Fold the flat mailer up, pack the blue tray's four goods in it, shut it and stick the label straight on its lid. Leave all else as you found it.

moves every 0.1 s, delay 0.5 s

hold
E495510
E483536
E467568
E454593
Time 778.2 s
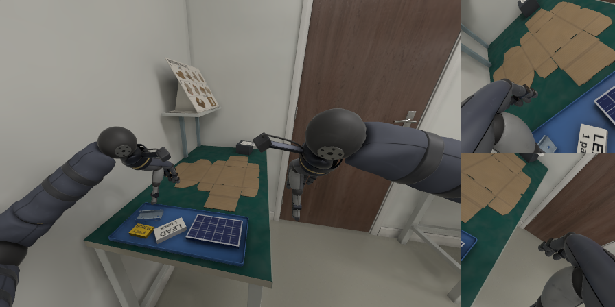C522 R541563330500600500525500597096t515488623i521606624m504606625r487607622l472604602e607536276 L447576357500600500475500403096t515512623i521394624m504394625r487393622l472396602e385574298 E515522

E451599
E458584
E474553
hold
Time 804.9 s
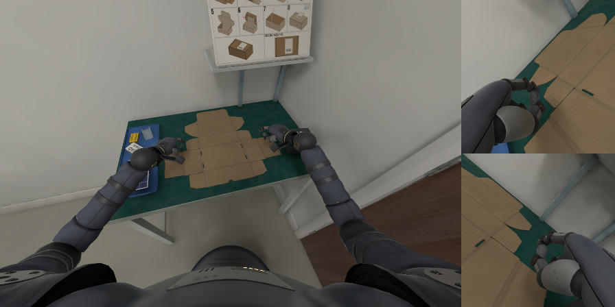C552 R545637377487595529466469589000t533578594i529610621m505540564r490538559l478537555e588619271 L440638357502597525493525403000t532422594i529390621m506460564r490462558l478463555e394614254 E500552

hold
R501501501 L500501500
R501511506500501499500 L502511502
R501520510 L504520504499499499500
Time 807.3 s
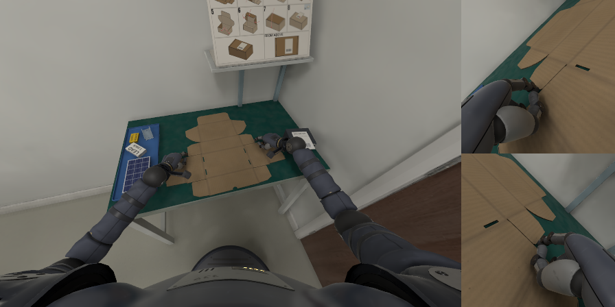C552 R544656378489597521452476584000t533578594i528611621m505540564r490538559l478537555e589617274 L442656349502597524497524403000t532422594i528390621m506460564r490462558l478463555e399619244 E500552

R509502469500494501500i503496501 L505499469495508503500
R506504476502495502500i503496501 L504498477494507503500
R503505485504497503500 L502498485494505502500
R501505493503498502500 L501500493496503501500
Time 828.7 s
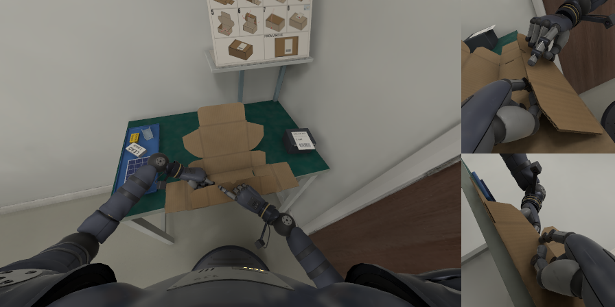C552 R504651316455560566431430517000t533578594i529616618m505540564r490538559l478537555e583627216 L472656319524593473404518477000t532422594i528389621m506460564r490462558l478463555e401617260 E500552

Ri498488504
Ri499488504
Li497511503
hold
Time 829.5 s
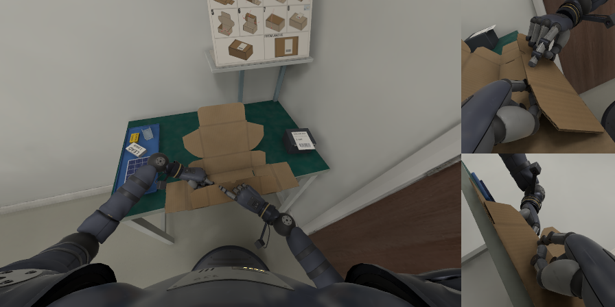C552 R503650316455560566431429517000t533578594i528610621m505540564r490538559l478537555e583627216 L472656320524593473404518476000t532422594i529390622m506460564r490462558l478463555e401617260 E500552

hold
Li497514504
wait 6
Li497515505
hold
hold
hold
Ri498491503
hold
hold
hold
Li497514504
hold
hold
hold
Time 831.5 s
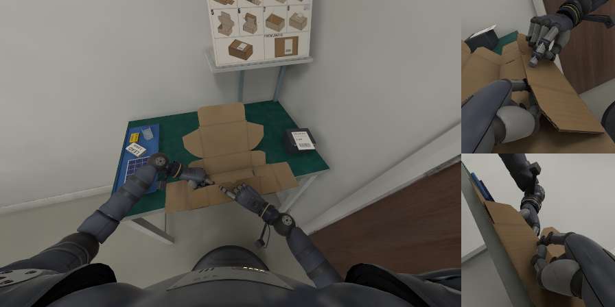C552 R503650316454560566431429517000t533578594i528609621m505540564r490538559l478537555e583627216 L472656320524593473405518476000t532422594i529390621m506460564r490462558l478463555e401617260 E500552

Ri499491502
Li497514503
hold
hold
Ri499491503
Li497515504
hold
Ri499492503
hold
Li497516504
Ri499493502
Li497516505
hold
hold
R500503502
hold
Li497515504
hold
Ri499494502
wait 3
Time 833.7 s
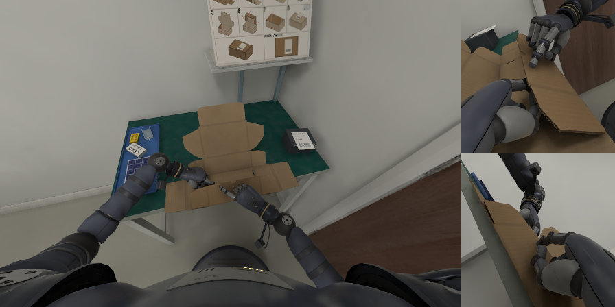C552 R503650316454560566431429517000t533578594i529610621m505540564r490538559l478537555e583627216 L472656320524593473405518476000t532422594i529390622m506460564r490462558l478463555e401617260 E500552

hold
Ri499494502
hold
Li497514504
hold
Ri499495502
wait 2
R501502500
R504495492500496496500
R509487484499492493500
R514486479496492492500e551478512
R517491477492494493500 Li496514503
R519495477488496494500
R520497480486497495500
R514498489491499497500i501504499
R505500497i501505498 Li496515504
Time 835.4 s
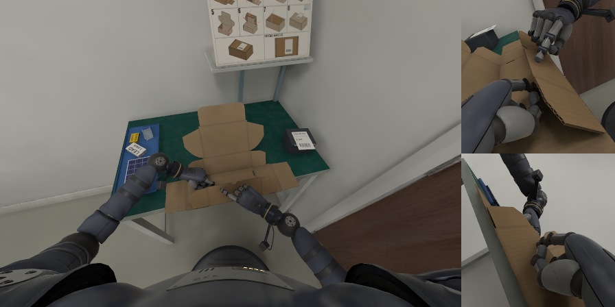C552 R506648312454562563427433513000t533578594i528607623m505540564r490538559l478537555e593623218 L472656319524593473405518477000t532422594i529390621m506460564r490462558l478463555e401617260 E500552

R500501500499500500500
hold
R500498501 Li496516504
R504490502498499499500
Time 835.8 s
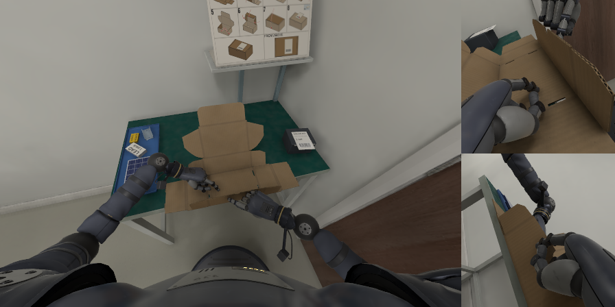C552 R514645302457575549420443517000t533578594i528605623m505540564r490538559l478537555e607614218 L472656319524593473404518477000t532422594i529390621m506460564r490462558l478463555e401617260 E500552

R508482502496499498500 L497506498499500503500
R511479502494499496500 L495497498501497500500i497516505
R511478502493499495500 L491489498503494496500
R510479505494500495500 L486487500504491495500i498510503
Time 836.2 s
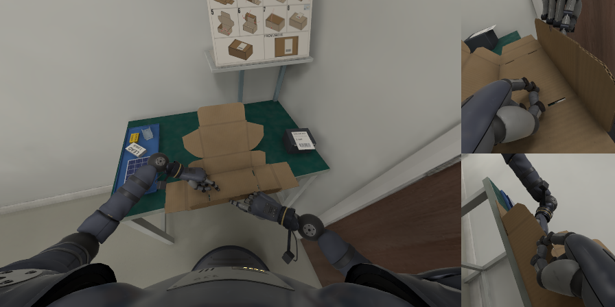C552 R515645301457577547419444519000t533578594i529609622m505540564r490538559l478537555e608613217 L472656319524593473404518477000t532422594i529390621m506460564r490462558l478463555e401617260 E500552

R509482510495502495500 L483490501504490496500i501496499
R508487517496503495500 L482494502505489497500i502490498
R507491524497504494500 L481496503505489498500i503489497
R505496528497505493500e487514527 L481495503505490498500i502490497
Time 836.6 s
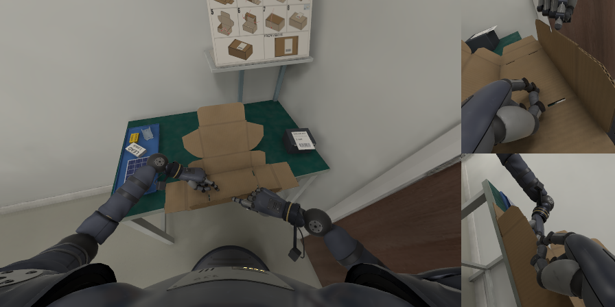C552 R518639301459581542417448521000t533578594i529609621m505540564r490538559l478537555e609612218 L471655319526593474405520475000t532422594i527396623m506460564r490462558l478463555e400617258 E500552

R503499530497505494500e485514529 L480495503505490497500
R502504529496504493500e486511532 L478496503506490498500
R503512527493503492500e488508533 L476496505506490499500
R502524521489501491500e489506531 L472498510505488500500
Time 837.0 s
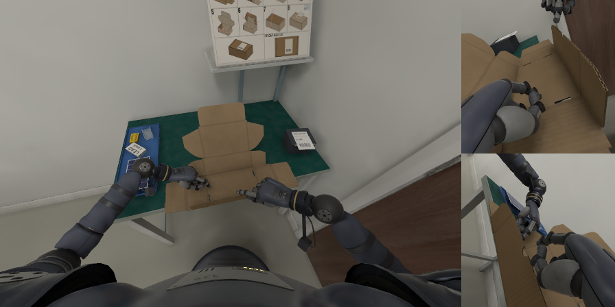C552 R523631305467587537414456526000t533578594i529609621m505540564r490538559l478537555e610614224 L465651320535592485411528463000t532422594i527400625m506460564r490462558l478463555e394615248 E500552

R502534514486500491500e489504527 L467501514505486501500
R501538507484498492500 L464505519506485502500
R500538503483498493500 L468509522507484502500
R500532502485498496500 L490515520507484499500
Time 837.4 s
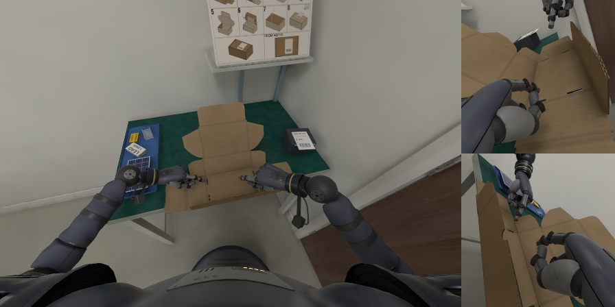C552 R525631317478592534412467534000t533578594i529609621m505540564r490538559l478537555e604619236 L456649321540592498419534453000t532422594i529391622m506460564r490462558l478463555e390613239 E500552

R500523501487498499500 L512517514506487496500
R501512500 L520507499505493496500
R501508499497500499500 L517496484505498498500
L516493478504502500500
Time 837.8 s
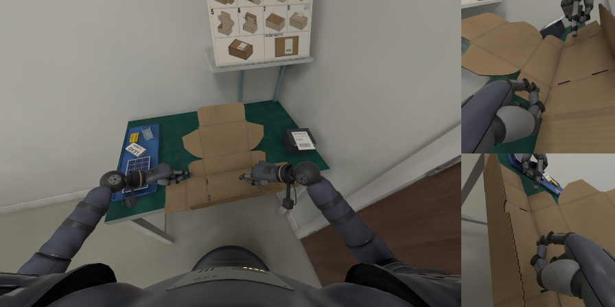C552 R526645323491598515409486539000t533578594i529609621m505540564r490538559l478537555e599621249 L442649328537592514429538440000t532422594i529391622m506460564r490462558l478463555e388612232 E500552

R499506499 L521495479503504501500i503498499
Ri500497501 L525496484503504502500i503498499
L528497488503504501500
Ri499497502 L530498494503502500500i502498499
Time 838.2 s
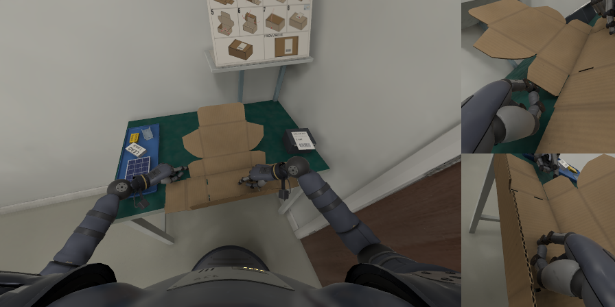C552 R526653324492600497408494538000t533578594i529611621m505540564r490538559l478537555e597621255 L442654334537589528443546432000t532422594i527392622m506460564r490462558l478463555e395617228 E500552

L531500499503501499500
Ri499496502 L531503506503499499500
Ri499497501 L529506512502498499500
L524509517501496499500
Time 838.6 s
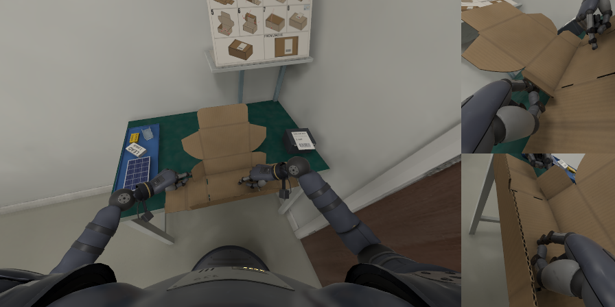C552 R526653324492600497408494538000t533578594i529612620m505540564r490538559l478537555e597621255 L451651325537587532440549437000t532422594i528391622m506460564r490462558l478463555e397617220 E500552

Ri499496501 L519511518501496500500
L511507512500497501500
Li499500500
Ri499495502 L500501501
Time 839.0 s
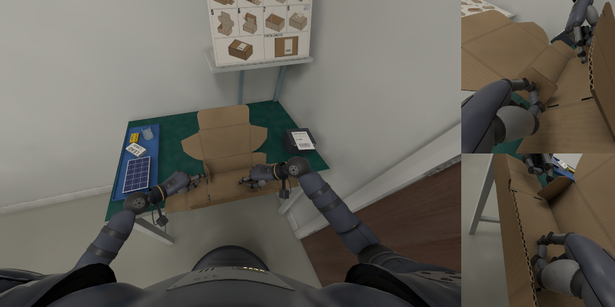C552 R526653324492600497408493538000t533578594i529611621m505540564r490538559l478537555e597621255 L464651325538585536440553440000t532422594i529390621m506460564r490462558l478463555e403621220 E500552

hold
Li499501500
Ri499495503 L497500499
Ri499494503 L486493488499500501500i499501501
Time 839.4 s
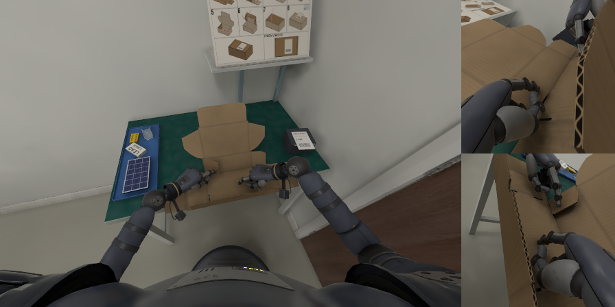C552 R526653324492600497408493538000t533578594i529611621m505540564r490538559l478537555e597621255 L472654331537585539443553438000t532422594i530389621m506460564r490462558l478463555e412626224 E500552

L473485478498499503500i499501501e483487476
L463484480499497506500i499501501e481485475
L458487486499496508500e479484479
L461493478496499510500e476479478
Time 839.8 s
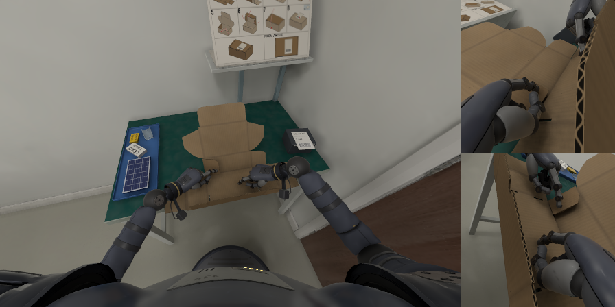C552 R526653324492600497408493538000t533578594i529611621m505540564r490538559l478537555e597621255 L472654331536585539443553437000t532422594i530389621m506460564r490462558l478463555e413627225 E500552

L467498465493503511500e474472474
Ri499495501 L475499455492506512500
L482498452491508512500
Ri499496501 L490499454490510510500
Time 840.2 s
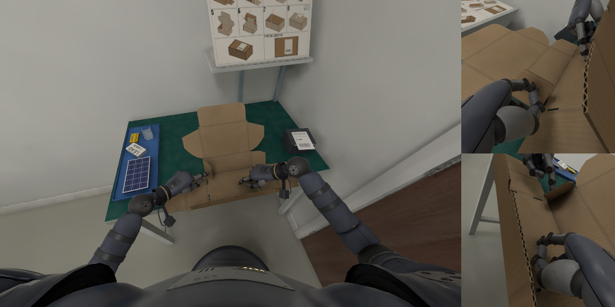C552 R526653324491600497408493538000t533578594i529610622m505540564r490538559l478537555e597621255 L462649324531587539442550435000t532422594i529390622m506460564r490462558l478463555e407622217 E500552

Ri499495502 L499501458491511508500
L511504469494509503500
Ri499494502 L520506483496505498500e504503496
L517504502500502497500e509513504
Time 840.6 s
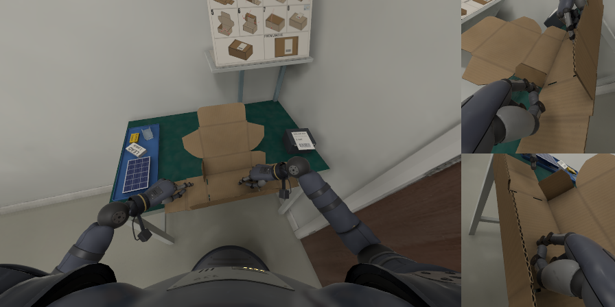C552 R526653324491600497408493538000t533578594i529610622m505540564r490538559l478537555e597621255 L447647310518593531434535434000t532422594i528390622m506460564r490462558l478463555e396611206 E500552

Ri499494502 L510501518503500498500
L507499526504499498500
L509497527504499498500i500498499
L513498525503499497500
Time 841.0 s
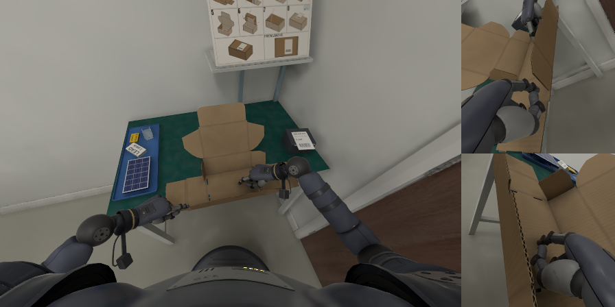C552 R526653324492600497408493538000t533578594i529611621m505540564r490538559l478537555e597621255 L446648291511598518422520441000t532422594i528390622m506460564r490462558l478463555e388599199 E500552

Ri499494503 L517499523501501497500
Ri499493503 L521501521500502497500i501496498
L524502517499503497500i501496498
L527503511497505497500e514518523
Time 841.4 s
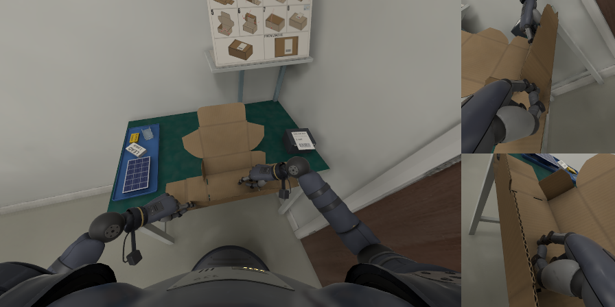C552 R526653324492600497408493538000t533578594i529611621m505540564r490538559l478537555e597621255 L452648296514597521422524443000t532422594i529392622m506460564r490462558l478463555e391605203 E500552

L529504505495507497500e513516523
L528505498493508498500e511512522
L525506493492508499500
L515505494494506500500i500499500
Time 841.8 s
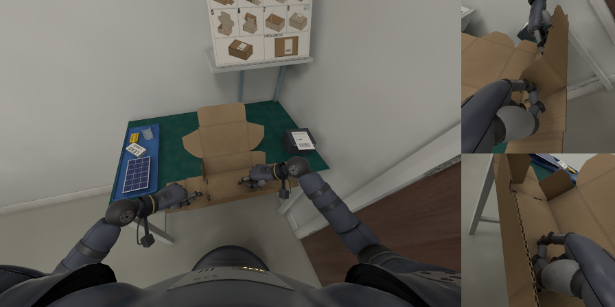C552 R526653324492600497408493538000t533578594i529610621m505540564r490538559l478537555e597621255 L459648306518596523422528444000t532422594i529392622m506460564r490462558l478463555e395613213 E500552

L505502498
Ri499493502
Li500501500
Li501501501
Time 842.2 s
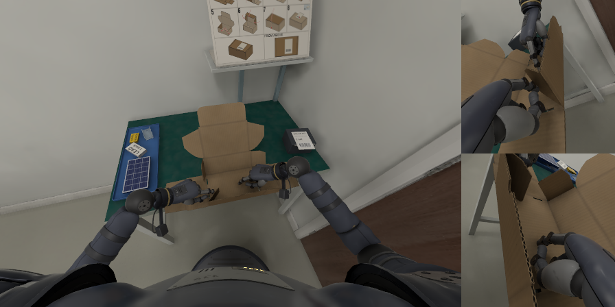C552 R526653324491600497408493538000t533578594i529610622m505540564r490538559l478537555e597621255 L471649308524596514418527450000t532422594i529389621m506460564r490462558l478463555e400620223 E500552

L498500502
L488494507500501504500i501501501
L478488513499501509500i501501500
L472485511497501511500i501500500
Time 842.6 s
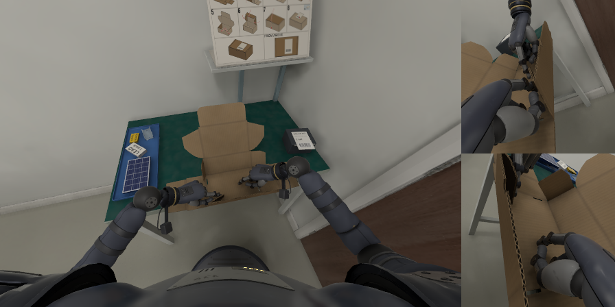C552 R526653324491600497408493538000t533578594i529610621m505540564r490538559l478537555e597621255 L475650306524597508415525453000t532422594i528388621m506460564r490462558l478463555e402621226 E500552

L471486505496502511500i500501500
Ri498493502 L472487498494502511500
L475488494493502510500
L485493496495501507500
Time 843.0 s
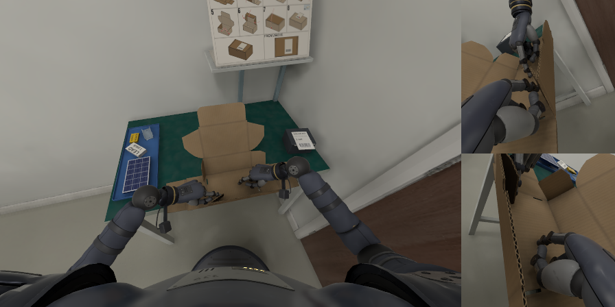C552 R526653324491600497408493538000t533578594i529610621m505540564r490538559l478537555e597621255 L473649307522597508415523453000t532422594i529389621m506460564r490462558l478463555e400620228 E500552

L495498499
Ri499492503
hold
hold
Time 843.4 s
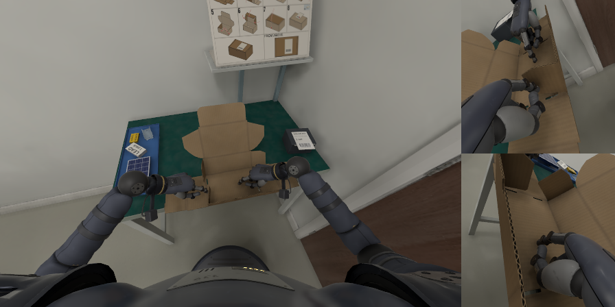C552 R526653324491600497408493538000t533578594i529610621m505540564r490538559l478537555e597621255 L460643309506600502411506454000t532422594i529390622m506460564r490462558l478463555e392615236 E500552

hold
hold
L500501502
hold
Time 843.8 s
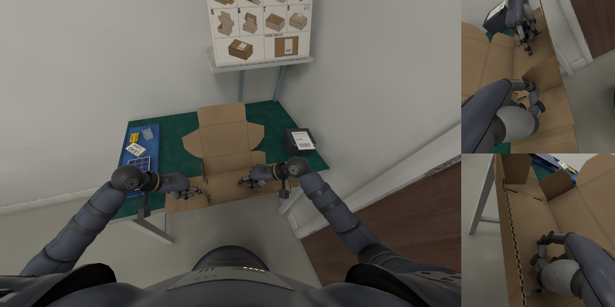C552 R526653324491600497408493538000t533578594i529610621m505540564r490538559l478537555e597621255 L456641307500600497411499455000t532422594i529390622m506460564r490462558l478463555e389612238 E500552

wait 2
R505496502498499501500i499492503 L500482504501500502500e501500511
R511487506497498504500 L501465508502500504500e501499523
R521484514499500505500 L509462512504498503500
R530487518500502504500i501505499 L519469513504497499500
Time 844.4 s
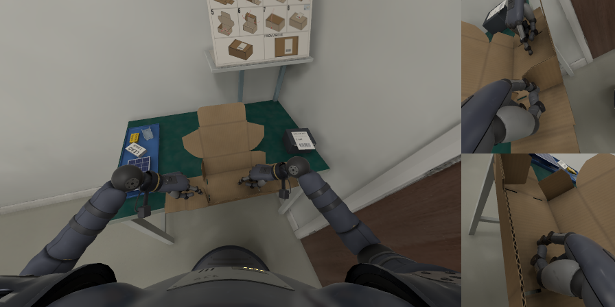C552 R526653324491600497408493538000t533578594i529610621m505540564r490538559l478537555e597621255 L456641308500600497411499455000t532422594i529390621m506460564r490462558l478463555e389613238 E500552

R534490520501503503500i501507498 L531482512502496496500
R535492521502504503500 L539495511499496495500
R534494522502506504500i500503498e507495499 L541508510497496498500
R533496523503507504500 L536518508495495501500
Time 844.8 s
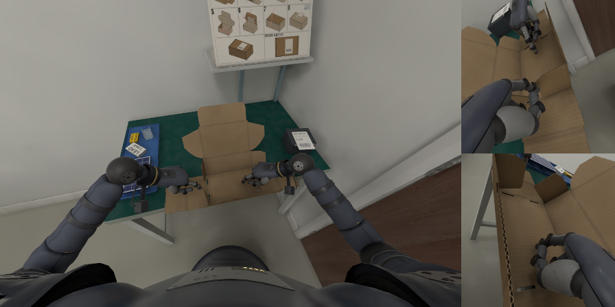C552 R529650325487599494408490537000t533578594i528603624m505540564r490538559l478537555e598620255 L456632310497600500411497455000t532422594i529390621m506460564r490462558l478463555e390612242 E500552

R529500522503508505500 L526529504493494506500
R524503521502509507500 L515537501492493511500
R518506519501509508500 L508538499493492513500
R514508519501510509500 L505535497494492512500
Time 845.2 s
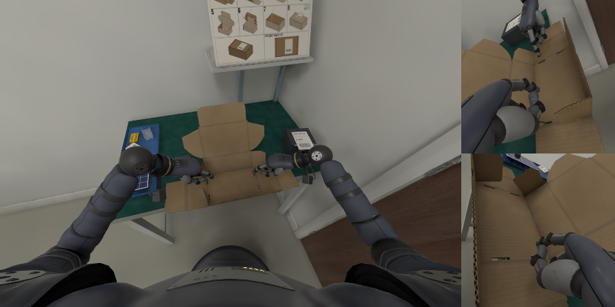C552 R543646334481598497411484542000t533578594i529609622m505540564r490538559l478537555e604616257 L470626315501600501414502450000t532422594i529390621m506460564r490462558l478463555e398617254 E500552

R511511520501511509500 L504527497497492510500
R507514520501511510500 L503519497499493507500
R491517516500509511500 L501511498500496503500
R478518508499505512500
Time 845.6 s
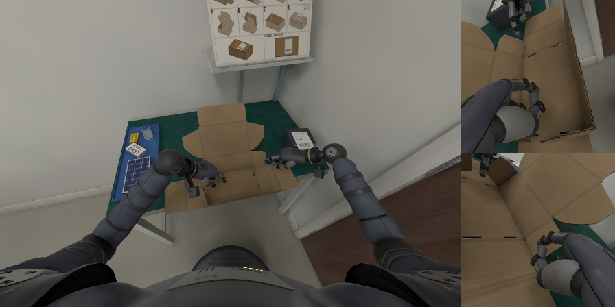C552 R555646344472596503418475552000t533578594i529610621m505540564r490538559l478537555e605615256 L480639316490599490420486442000t532422594i529390621m506460564r490462558l478463555e410621261 E500552

R482509494498497511500 L498510499i500497499
R493498480499491508500 L498510499497500503500
R495494474501487504500 L499509499
R488496474503484502500 Li499496499
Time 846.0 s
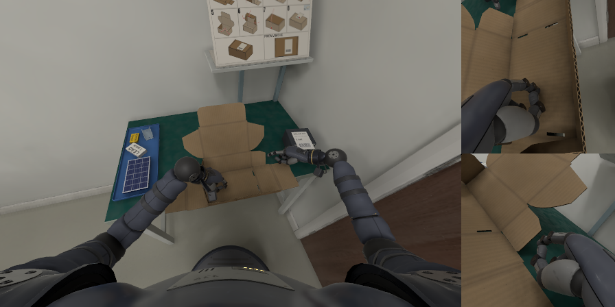C552 R558651353459591509432463563000t533578594i529610621m505540564r490538559l478537555e600618258 L481648316481597485428476434000t532422594i529392622m506460564r490462558l478463555e415624262 E500552

R479497480505484501500
R472499487506486500500i502500501 Li500495498
R467502494506489500500
R465505501506492500500 Li500494498
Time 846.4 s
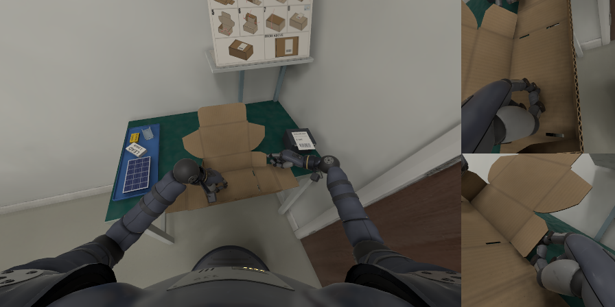C552 R551652348446584505434454560000t533578594i528610621m505540564r490538559l478537555e595622257 L482648316483598486428478434000t532422594i529392622m506460564r490462558l478463555e415624260 E500552

R467509509506497499500
R472510513505500499500i501499500
R484508510i500499500 Li501494498
R495504505 Li501494497
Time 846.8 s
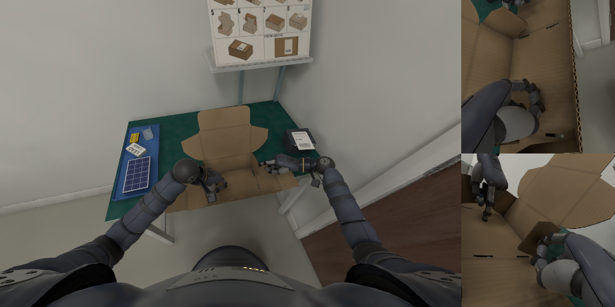C552 R542651340445583500424450540000t533578594i528610622m505540564r490538559l478537555e594622256 L482648316483598486428478434000t532422594i528392622m506460564r490462558l478463555e415624261 E500552

Ri499502499 Li500493497
hold
Ri499502498
R504500501
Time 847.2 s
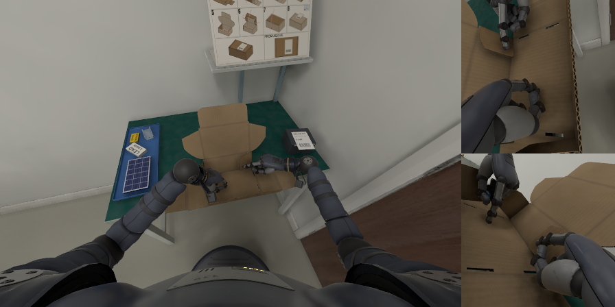C552 R529654343445583504422447533000t533578594i530609622m505540564r490538559l478537555e587625259 L482648316483597486428478434000t532422594i528392622m506460564r490462558l478463555e415624261 E500552

R518494498500497500500
R533488495500495499500i499500500
R542488501501498498500 Li500493498
R542492509502502499500
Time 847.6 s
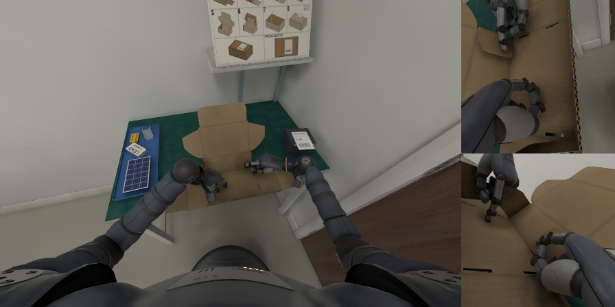C552 R528655344445584504422447533000t533578594i530610622m505540564r490538559l478537555e586625260 L482648316482597486428478434000t532422594i529391621m506460564r490462558l478463555e415624261 E500552

R527500516501505500500i500500501 L499509500i501492497
R508509520500507501500
R496513522499508502500 Li501491496
R492513522499508503500i500499500
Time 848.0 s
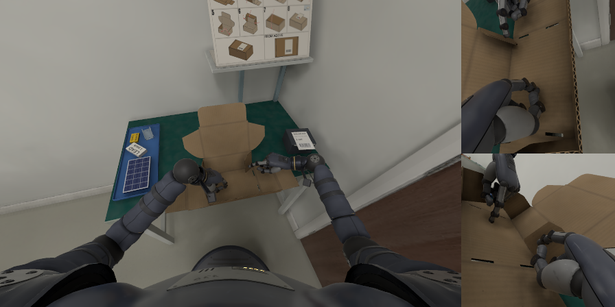C552 R538651342446584503420448529000t533578594i529610620m505540564r490538559l478537555e590623260 L482648316482597486428478434000t532422594i529391622m506460564r490462558l478463555e415624261 E500552

R490512521500507504500
R487510519500507504500
R481507512499504505500 Li501491496
R479504503500500505500
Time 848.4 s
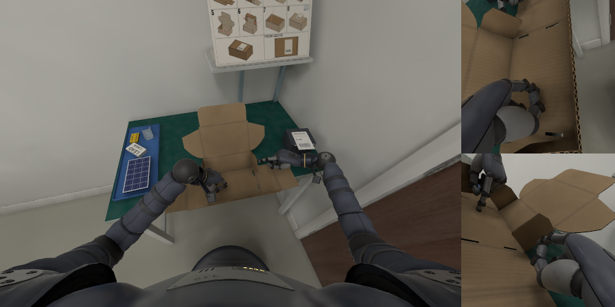C552 R546652349446584508423447535000t533578594i529611621m505540564r490538559l478537555e593621262 L481648316482597486428478434000t532422594i529391622m506460564r490462558l478463555e415624260 E500552

R487498498504496501500
R498493496508494498500
R504492493508495497500 Li501491496
R506493492507497497500
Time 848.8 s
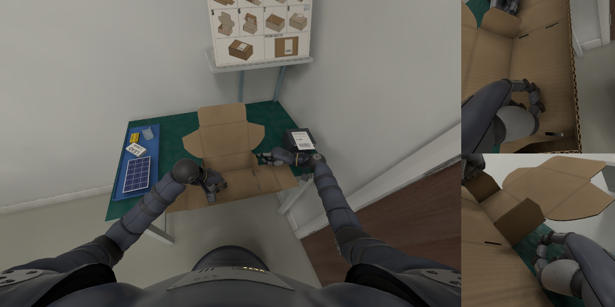C552 R541656357442580514430443543000t533578594i529610621m505540564r490538559l478537555e587623266 L481648316482597486428478434000t532422594i529391622m506460564r490462558l478463555e415624260 E500552

R512496497505502496500 Li501491496
R519499502503506496500
R524500497501507497500
R526499488500506498500
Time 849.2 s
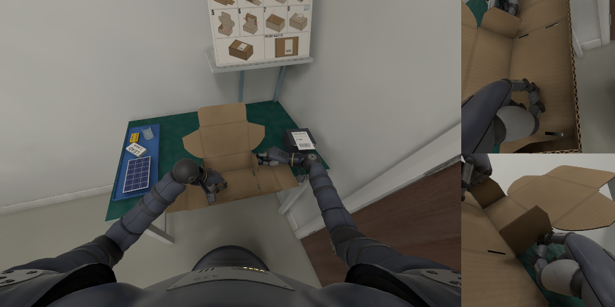C552 R537654356441579516428439534000t533578594i528609621m505540564r490538559l478537555e584624266 L481648316482597486428478434000t532422594i529391622m506460564r490462558l478463555e415624260 E500552

R526499482499504498500
R523499481498503499500 Li500493496
R514500488
R505501497 Li500494497
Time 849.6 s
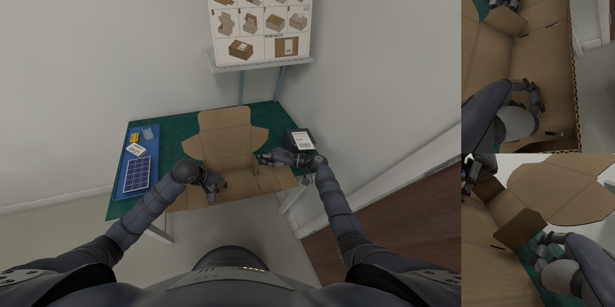C552 R543652354446581524426441533000t533578594i529609621m505540564r490538559l478537555e588624261 L481648316482597486428478434000t532422594i529390621m506460564r490462558l478463555e415624260 E500552

R501501501500500500500
R500501502 Li501492497
R501501500 Li501493497
R506502490498501500500 Li500494498
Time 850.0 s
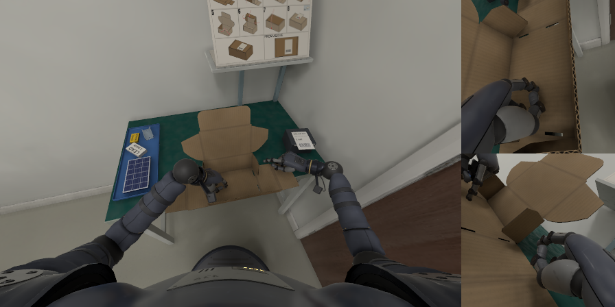C552 R553651346450582526427443539000t533578594i529610621m505540564r490538559l478537555e594624251 L481648316482597486428478434000t532422594i529388620m506460564r490462558l478463555e415624260 E500552

R513503478497502499500
R517502471497501499500 Li500495498
R519501469496500498500 Li500495498
R521501465495498497500 Li500496499
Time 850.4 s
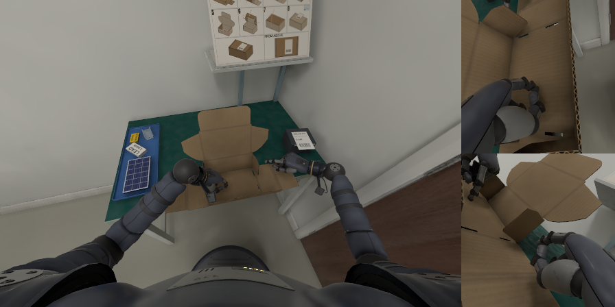C552 R553651346450582526427443539000t533578594i529610621m505540564r490538559l478537555e594624249 L481648316482597486428478434000t532422594i529388620m506460564r490462558l478463555e415624260 E500552

R522501462495496497500
R520503461494494497500
R515505463493493497500
R501508470494493498500 Li501495498
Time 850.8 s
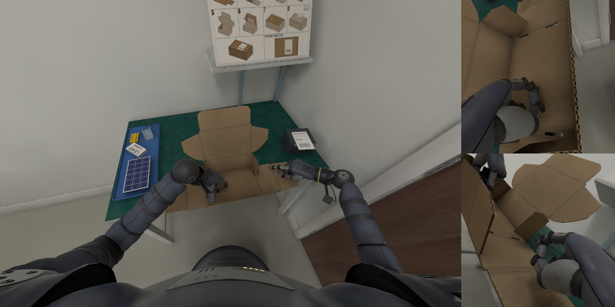C552 R559651336451584524427446542000t533578594i529610621m505540564r490538559l478537555e598623241 L481648316482597486428478434000t532422594i529388620m506460564r490462558l478463555e415624260 E500552

R488510481496494501500
R483504501500496501500
R485496519504498499500 Li501496498
R485492528506498497500
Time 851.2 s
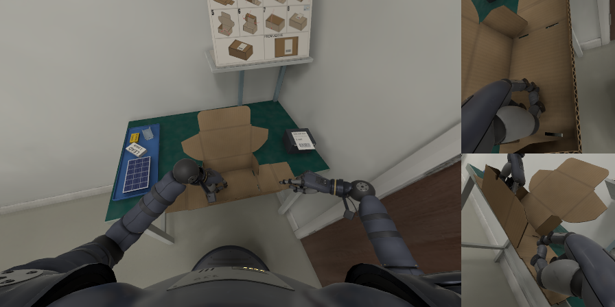C552 R568652319454588514422453541000t533578594i529610621m505540564r490538559l478537555e605618229 L481648316482597486428478434000t532422594i529389621m506460564r490462558l478463555e415624261 E500552

R482492528506496496500
R478494524505494496500
R474496521505493495500 Li500496498
R471497516504491495500
